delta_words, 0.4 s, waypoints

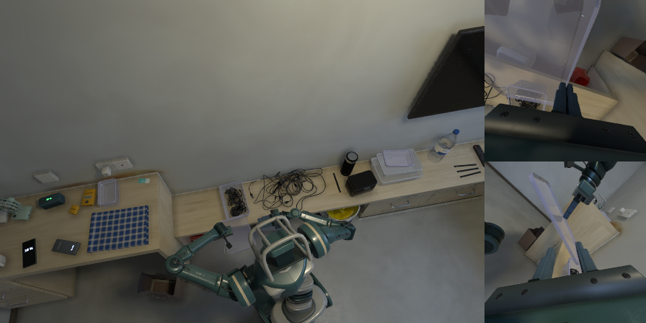R -16 1815 633, -97 10 -23, -21 -82 53, 40. L -231 1806 559, -4 99 14, -96 0 -29, 1. Base. Camera 1998, -6 86 50, 100 7 0

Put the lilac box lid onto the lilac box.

R left 19 down 7 near 21 tipaway 9 ccw 4 tipleft 11 L right 0 close 1 B500500500
